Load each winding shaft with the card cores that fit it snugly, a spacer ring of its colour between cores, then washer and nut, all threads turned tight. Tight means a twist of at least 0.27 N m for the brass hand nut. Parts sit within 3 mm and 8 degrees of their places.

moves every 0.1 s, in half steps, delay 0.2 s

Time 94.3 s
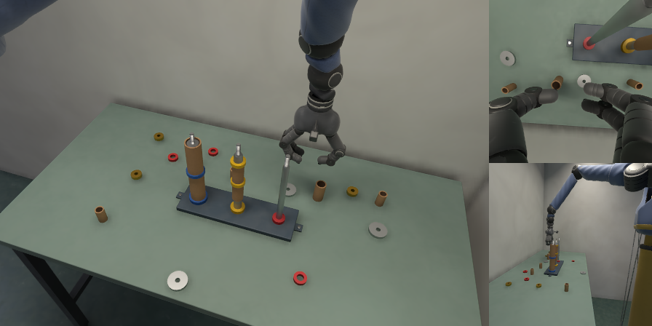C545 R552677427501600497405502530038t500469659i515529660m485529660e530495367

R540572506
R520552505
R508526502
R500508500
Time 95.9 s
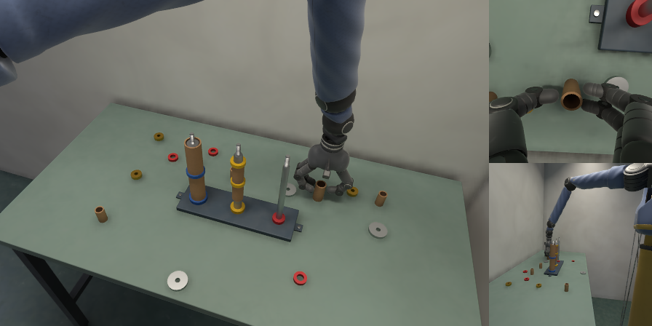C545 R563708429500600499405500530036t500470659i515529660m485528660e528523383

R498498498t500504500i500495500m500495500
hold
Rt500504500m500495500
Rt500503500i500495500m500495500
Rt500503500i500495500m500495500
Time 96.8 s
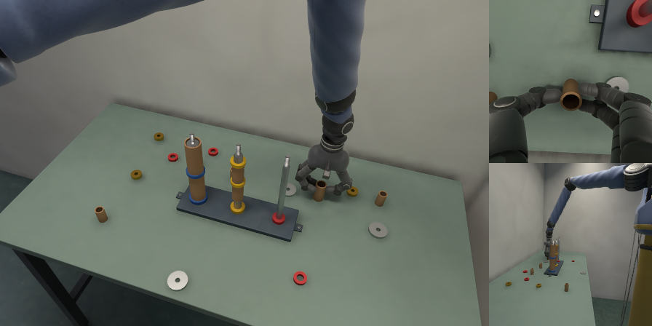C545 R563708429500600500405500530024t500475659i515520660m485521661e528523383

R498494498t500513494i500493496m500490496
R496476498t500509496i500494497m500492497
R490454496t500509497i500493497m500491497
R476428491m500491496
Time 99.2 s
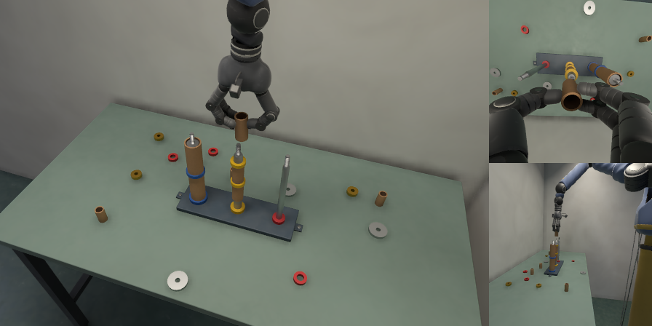C545 R502636415496600501405496530021t500477658i515519660m485521661e526466342

hold
R498500498t500512495
R498516500500500504500
R498534500502500504500
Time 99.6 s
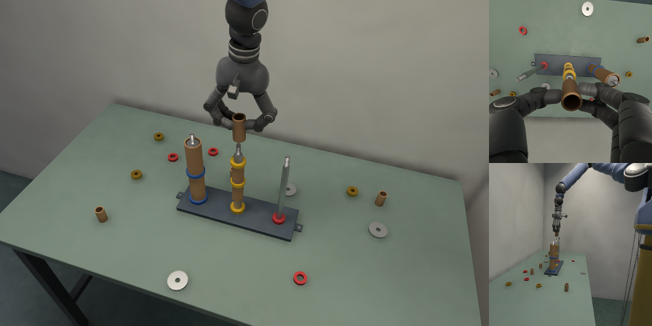C545 R502636415495600501405495530021t500477658i515519660m485521661e526467342

R498546498
R498546498
R498538498500500500500
R498526498
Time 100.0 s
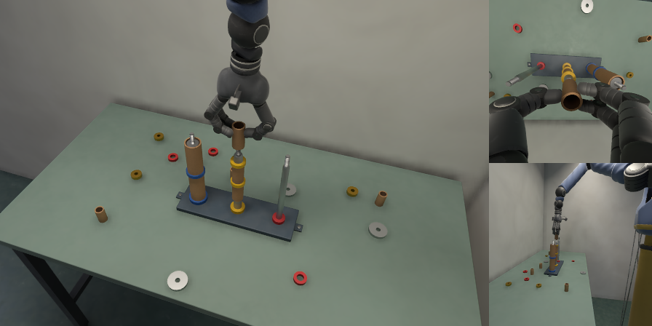C545 R502644415493600502405493530021t500477658i515519660m485521661e528471345

R498522498
R498524500
R500534500
R498546498
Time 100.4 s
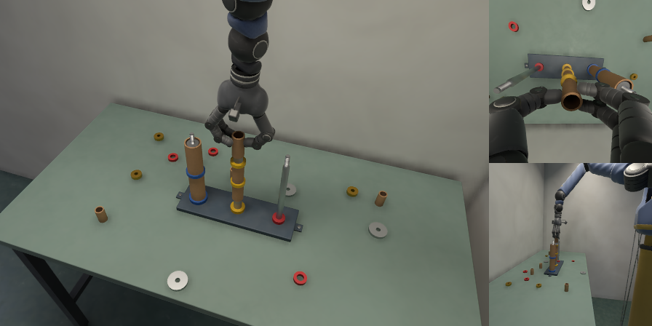C545 R502651415493600502405493530021t500477658i515519660m485521661e529475349

R498556498
R498558500e511550534
R498560498t500511496m500487494
R498554498
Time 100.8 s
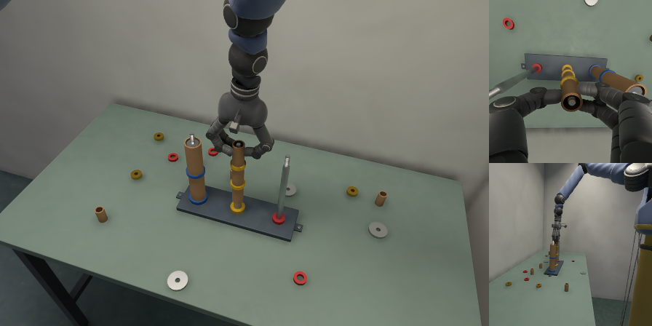C545 R502659415493600502405493530021t500477658i515519660m485521660e530481354

R498536498
R498518498t500513495i500490496m500488495
hold
hold
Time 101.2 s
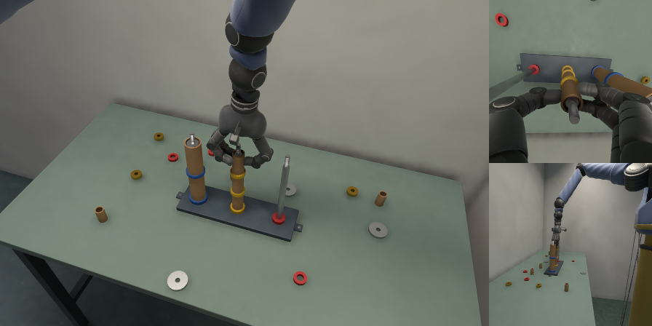C545 R502666415493600502405493530022t500476657i515520659m485521660e532487358

R498512498t500506498i500494498m500493498
R498510498t500499500i500499500m500499500
Rt500498500i500501500m500501500
R498508498t500497501i500503500m500503500
Rt500497501
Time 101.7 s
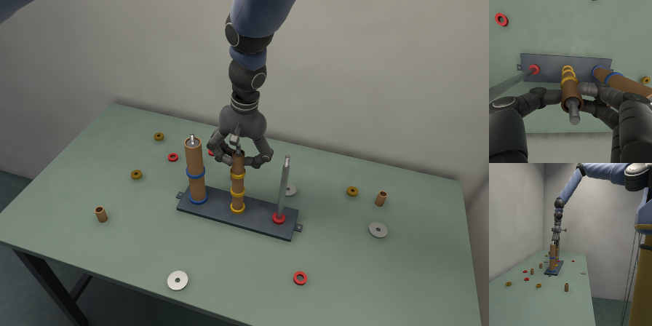C545 R502666415493600502405493530022t500476656i515520660m485521660e532487358

hold
Ri500502500
R496490498t500501500i500503500m500502500
R498472498t500500501
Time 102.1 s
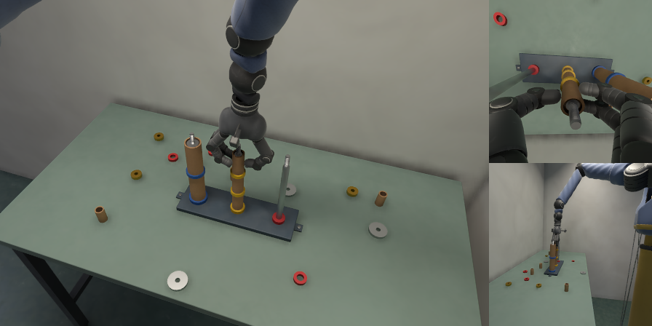C545 R502668415493600502405493530028t500473657i515523660m485524660e532488359

R498448498
R500416498t500500501
R498404504t500500501
R495444534500500498500
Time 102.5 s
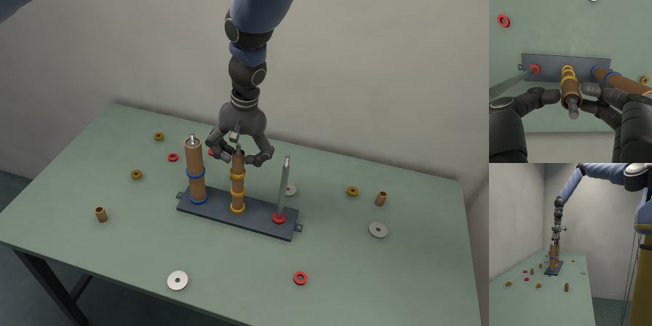C545 R502663415494600502405493530030t500473657i515525660m485526660e531484356

R491504568498500496500
R488556587
R492582584498500496500e498592594
R491592570500500494500
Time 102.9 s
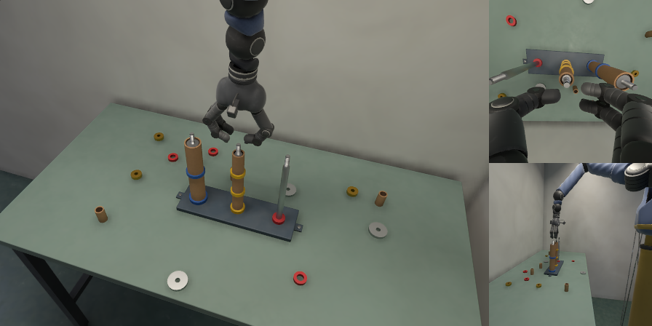C545 R501652422495600502405494530030t500473658i515525660m485526660e529479355

R491594558500500494500
R490596548
R492600544502500496500
R496604538502500496500
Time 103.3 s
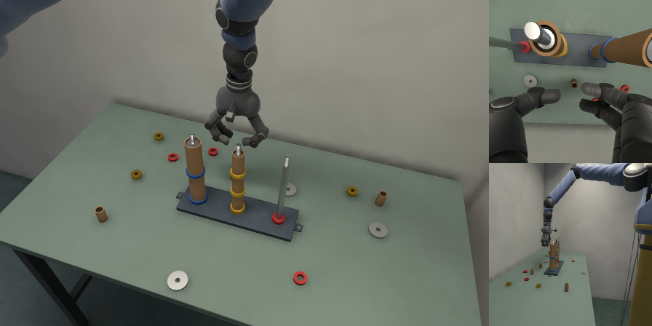C545 R500671438497600500405498530030t500473658i515525660m485526660e528497373

R497602534
R497584524502500498500
R498560510
R500530500502500498500
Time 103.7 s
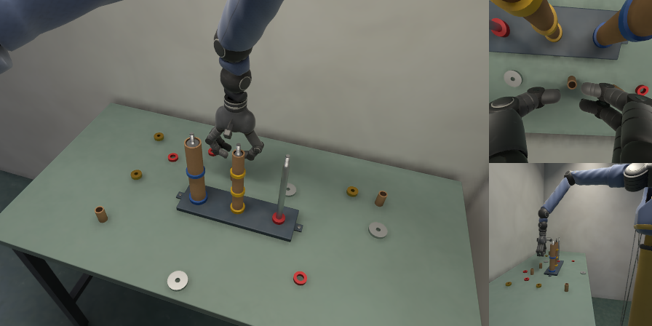C545 R499692446499600499405499530030t500473658i515525660m485526660e524515387

hold
hold
hold
R500518498
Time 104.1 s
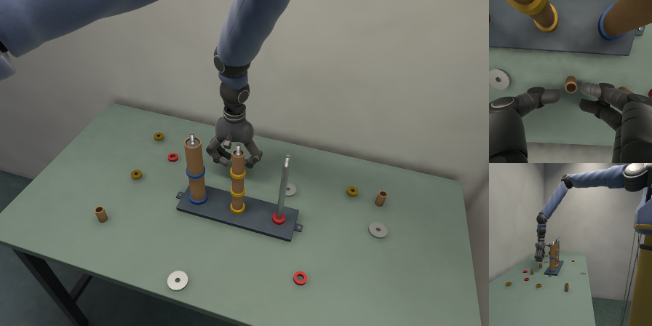C545 R499701448500600500405500530030t500473658i515525660m485526660e522521391

R500536498
R498542496
R500534498
R500530496
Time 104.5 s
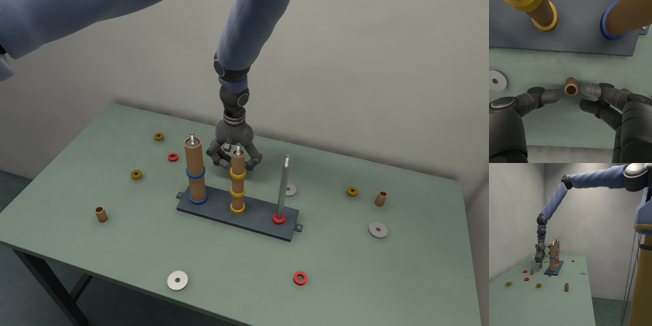C545 R499705448500600499405500530030t500473658i515525660m485526660e521524393

R500526496
R500514498
hold
hold
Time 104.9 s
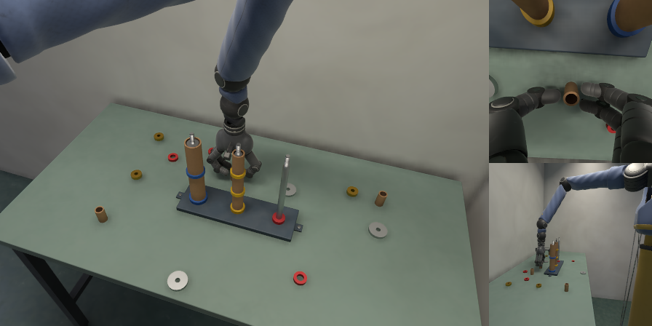C545 R499712448500600500405500530030t500473658i515525660m485526660e520529396

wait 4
R500496496
hold
hold
R500496498
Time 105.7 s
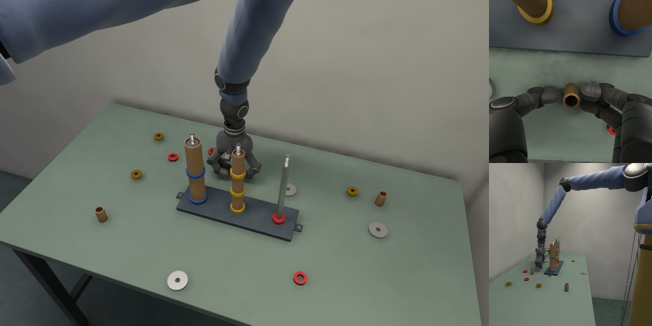C545 R499713448500600500405500530030t500473658i515525660m485526660e520529396

Rt500504500i500496500m500496500
R500498498t500505500i500495500m500495500
Rm500495500
Rt500503500i500495500m500495500
R500498498t500502500i500495500m500495500
Rt500503500i500495500m500495500
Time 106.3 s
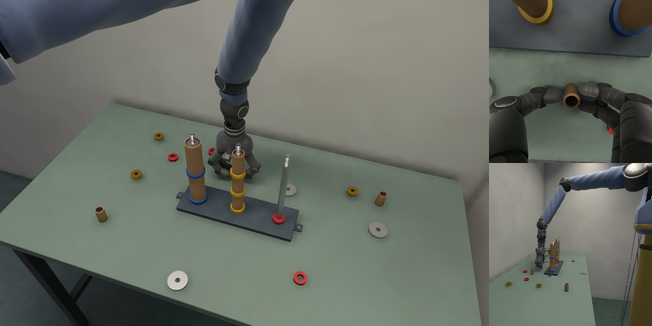C545 R499713448500600500405500530022t500477658i515521660m485522660e520529396

Rt500498500i500495500m500500499
Rt500499500i500500501m500499500
Rt500502499i500499499m500497499
Rt500506497i500498498m500495498
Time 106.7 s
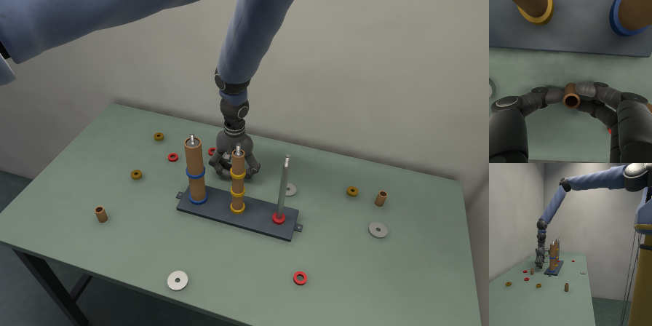C545 R499713448500600500405500530017t500478659i515517660m485518660e519529396

R500492498t500504499i500499499m500497499
R500472498t500503499i500498499
R500444498t500503499m500496498
R500412496t500504498e519452469
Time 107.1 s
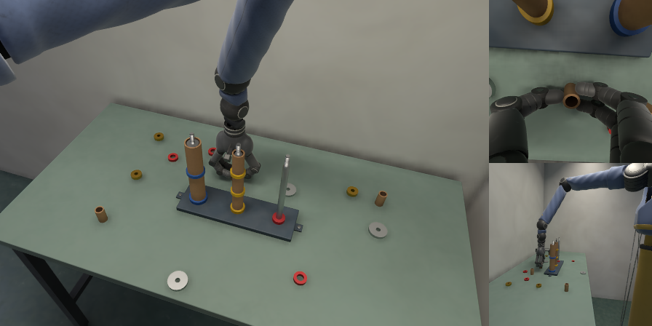C545 R499713448500600500405500530016t500479658i515516660m485518660e520529396

R504390492t500505498i500496499m500495498e524440457
R511382481t500506498i500495498m500494497
R521384471m500493497
R530392459498500502500t500506498i500494498
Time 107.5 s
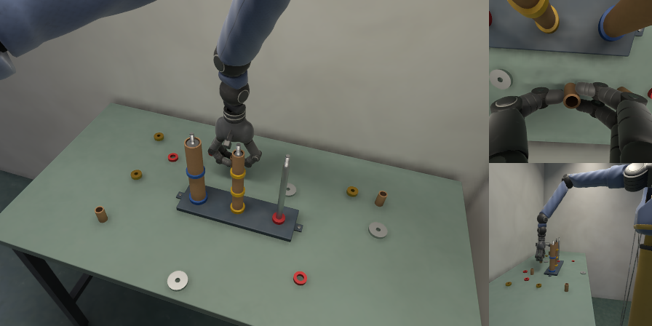C545 R499697448500600500405500530016t500479658i515516660m485518660e524518389

R538396450
R542400444500500504500i500495497
R543404440i500495497e513422423
R545404438
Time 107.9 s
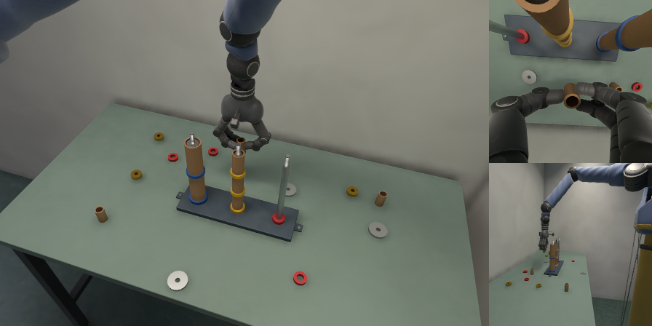C545 R505674440500600500405500530015t500480658i515516660m485518660e527499376

R547406436500500502500
R551410434500500504500
R553418430
R557432423498500504500
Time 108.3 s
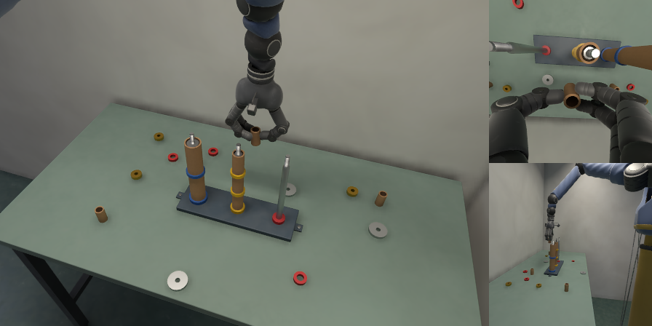C545 R514655428498600501405498530015t500480658i515516660m485518660e529481358

R561452419
R553476432500500502500
R538494448500500502500t500504499i500497498m500494497
R519500471
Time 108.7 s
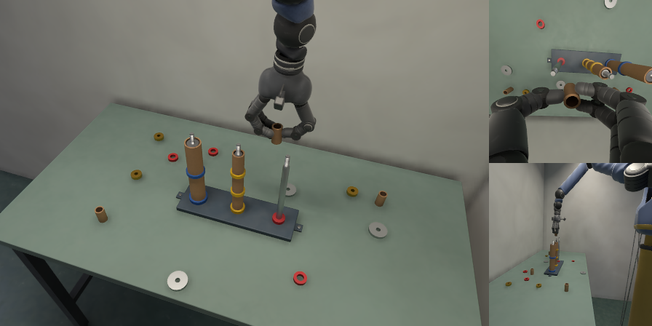C545 R526641412496600501405496530015t500480658i515516660m485518660e527467340

R506500490
hold
hold
hold
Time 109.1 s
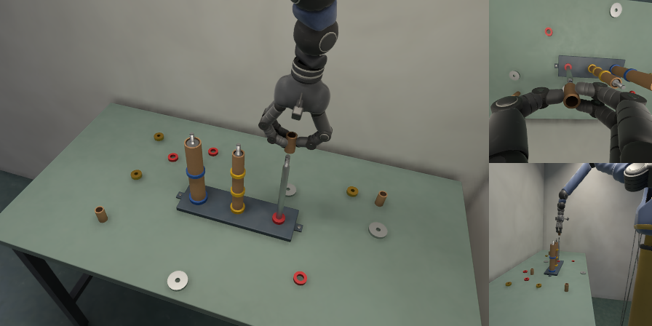C545 R532641405495600502405494530015t500479658i515516660m485518660e528465335

hold
R496498500
hold
hold
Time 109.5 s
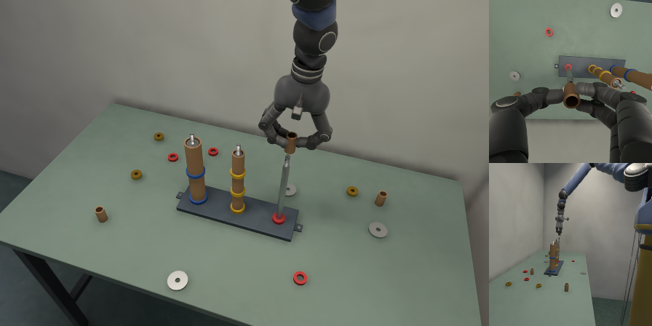C545 R532641405495600501405495530015t500479658i515516660m485518660e528465335

hold
R496508502
R494518502502500500500
R496524502e517530511
R498522500
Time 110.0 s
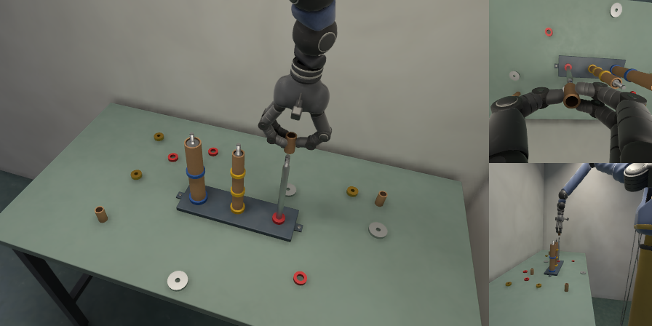C545 R531641406495600501405495530015t500479658i515516660m485518660e528466336

R498520500502500500500
R498522498
R498524498
R496524500
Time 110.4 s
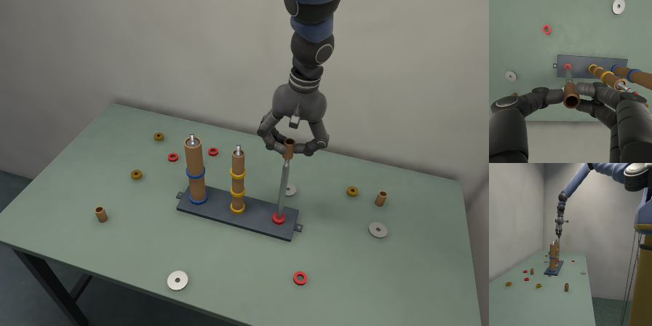C545 R531647406495600502405494530015t500479658i515516660m485518660e530470337

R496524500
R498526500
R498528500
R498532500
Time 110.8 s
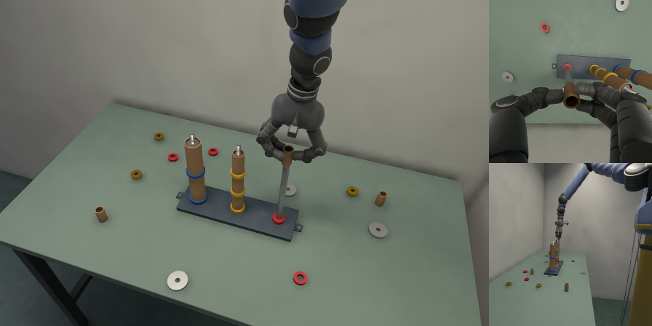C545 R531652406495600503405494530015t500479658i515516660m485518660e531473340

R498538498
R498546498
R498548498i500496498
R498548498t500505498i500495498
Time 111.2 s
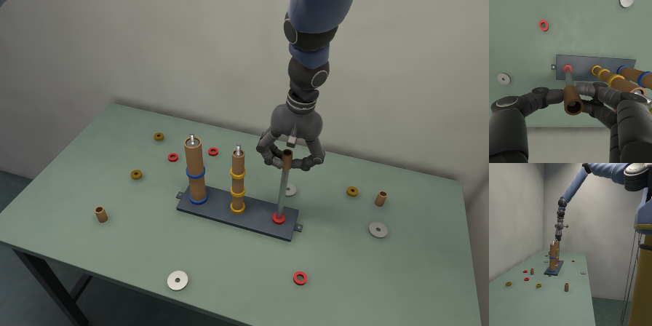C545 R531660406495600503405494530015t500479659i515516660m485516660e533478343

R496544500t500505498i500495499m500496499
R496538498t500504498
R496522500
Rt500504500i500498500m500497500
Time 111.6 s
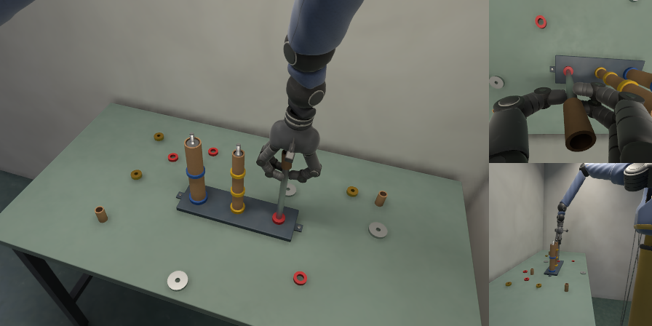C545 R531670406495600503405494530006t500483657i515512658m485512658e535486349

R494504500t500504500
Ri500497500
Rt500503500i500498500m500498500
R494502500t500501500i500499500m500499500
